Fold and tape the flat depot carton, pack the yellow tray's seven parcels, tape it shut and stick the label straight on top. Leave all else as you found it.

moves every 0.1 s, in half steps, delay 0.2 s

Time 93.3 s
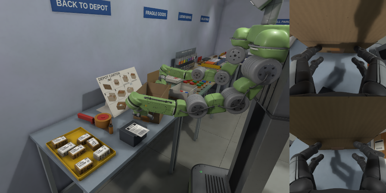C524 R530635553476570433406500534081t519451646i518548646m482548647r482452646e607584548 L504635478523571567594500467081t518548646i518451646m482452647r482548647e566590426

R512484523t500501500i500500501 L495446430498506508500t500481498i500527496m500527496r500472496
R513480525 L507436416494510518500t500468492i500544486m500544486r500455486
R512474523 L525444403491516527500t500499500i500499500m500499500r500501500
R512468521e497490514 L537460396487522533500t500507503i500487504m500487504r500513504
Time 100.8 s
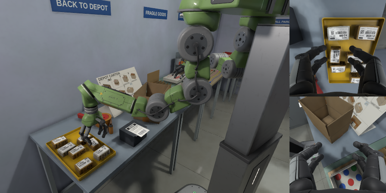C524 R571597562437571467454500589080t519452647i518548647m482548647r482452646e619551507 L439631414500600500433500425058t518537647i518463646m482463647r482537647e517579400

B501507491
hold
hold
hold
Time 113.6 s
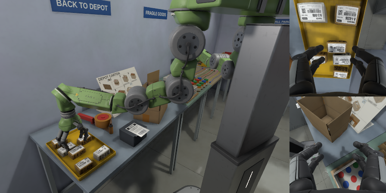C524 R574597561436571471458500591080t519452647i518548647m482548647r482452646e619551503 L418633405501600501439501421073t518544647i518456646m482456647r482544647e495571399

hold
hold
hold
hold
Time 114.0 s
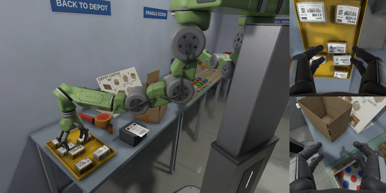C524 R574597561436571471458500591080t519452647i518548647m482548647r482452646e619551503 L418633405500600500439500421073t518544647i518456646m482456647r482544647e495572400

hold
L503498501
hold
L503500501
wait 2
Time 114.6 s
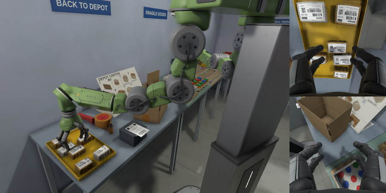C524 R574597561436571471458500591080t519452647i518548647m482548647r482452646e619551503 L419633406500600500439500421073t518544647i518456646m482456647r482544647e495572400

L502510499t500505500i500495500m500494500r500506500
L503522501t500508500i500492500m500492500r500509500
L503528501
L502530499r500504500
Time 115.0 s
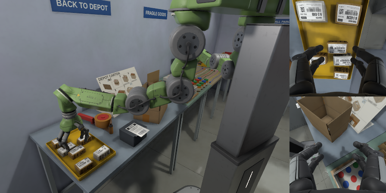C524 R574597561436571471458500591080t519452647i518548647m482548647r482452646e619551503 L419634406501600500439500421078t518547647i518453646m482453647r482547647e495572400

L502536499
L503540498
L502534499
L502522499501502502500
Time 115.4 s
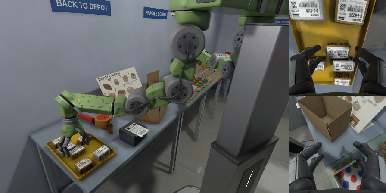C524 R574597561436571471458500591080t519452647i518548647m482548647r482452646e619551503 L419642406501600500439500421089t518552647i518448646m482448647r482552647e495574400

L502510499
hold
hold
Lt500494500i500503500m500502500r500498500
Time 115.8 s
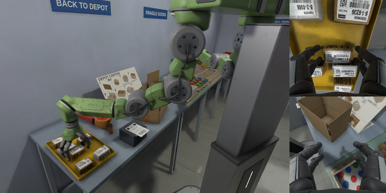C524 R574597561436571471458500591080t519452647i518548647m482548647r482452646e619551503 L419646406500600500438500421089t518552647i518448646m482448647r482552647e495576400

L502500499t500492500i500506500m500505500r500495500
Lt500494500
Lt500498500i500506500m500505500r500495500
Li500505500m500505500r500495500
Li500505500m500505500r500495500
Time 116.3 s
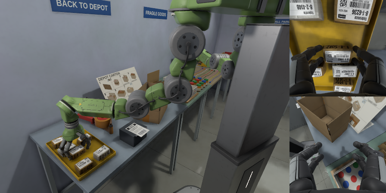C524 R574597561436571471458500591080t519452647i518548647m482548647r482452646e619551503 L419647406500600500438500421077t518545647i518453646m482452647r482548647e495576400

Lt500499500i500505500m500505500r500495500
Lt500497500i500501500m500505500r500500499
Lt500496500m500499500
Lt500498500i500505500m500504500r500495500
Lt500495499i500511499m500510499r500488500
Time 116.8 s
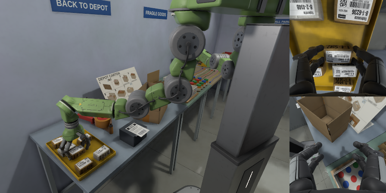C524 R574597561436571471458500591080t519452647i518548647m482548647r482452646e619551503 L419646406500600500438500421073t518545647i518457646m482457647r482545647e495576400

Lt500491499i500517498m500516498r500485499
hold
Li500514499
Lm500513499
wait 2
L502466499
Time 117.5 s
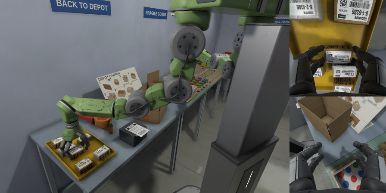C524 R574597561436571471458500591080t519452647i518548647m482548647r482452646e619551503 L419647406500600500438500421070t518544646i518459646m482459646r482544646e495576400

L505430504500498500500
L519406524
L537396545502496499500
L548394560501494497500
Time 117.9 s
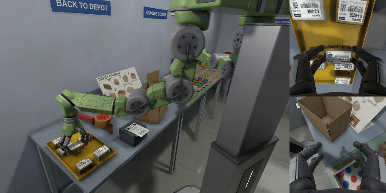C524 R573597561436571471458500591080t519452647i518548647m482548647r482452646e619551503 L419637407500600500439500421070t518544646i518459646m482459647r482544646e496574400

L552398567501494497500
L557404571501494497500
L561410578501494497500
L565422584502494499500e528466523
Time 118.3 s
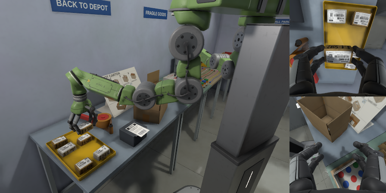C524 R574597561436571471458500591080t519452647i518548647m482548647r482452646e619551503 L429616420500600501442500419070t518544646i518459646m482459647r482544646e503567403

L568432590503494498500e525482522
L573446594503492498500e523490523
L576460599502492499500e523492523
L578474602502492499500e523494526
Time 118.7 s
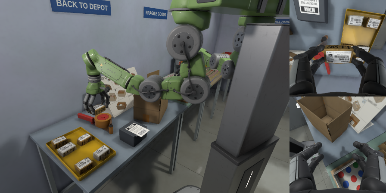C524 R574597561436571471458500591080t519452647i518548647m482548647r482452646e619551503 L443600438500600502445501416070t518544646i518459646m482459647r482544646e510561407

L579482604504492500500e520496525
L581488603504492500500e516496530
L581490603502492499500
L580494606501492497500
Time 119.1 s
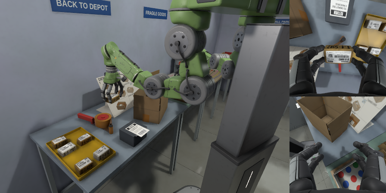C524 R574597561436571471458500591080t519452647i518548647m482548647r482452646e619551502 L460595460499600503451502413070t518544646i518459646m482459647r482544646e516560412

L580498606501492497500
L579498604499492498500
L579500604499492498500
L579500604501492497500
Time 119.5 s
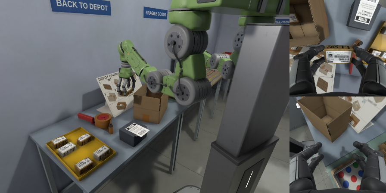C524 R574597561436571471458500591080t519452647i518548647m482548647r482452646e619551502 L477594483499600502456501410070t518544646i518459646m482459647r482544646e518557420

L582498605501494497500
L581496603501494497500
L579496604502492499500
L579498604503492501500
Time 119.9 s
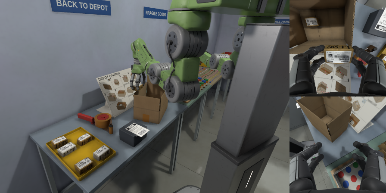C524 R574597561436571471458500591080t519452647i518548647m482548647r482452646e619551502 L494595505500600500460500408070t518544646i518459646m482459647r482544646e520552433

Re499498503 L576506599503494501500e521486581
L558546572503496501500
L534590540503496501500
L514616515
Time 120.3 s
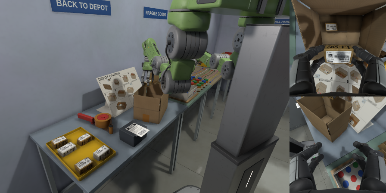C524 R574597562436571471459500591080t519452647i518548647m482548647r482452646e619551502 L510596526500600499465499406070t518544646i518459646m482459647r482544646e524547450

L501622502
L497624495
L496620498
L489608502
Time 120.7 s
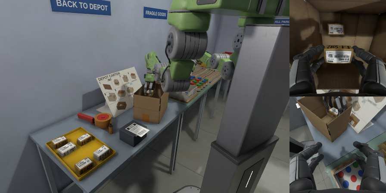C524 R574597561436571471458500591080t519452647i518548647m482548647r482452646e619551502 L513621530500600499466499406070t518544646i518459646m482459647r482544646e526557454

L483590503
L487562501
L493538497
L498516497
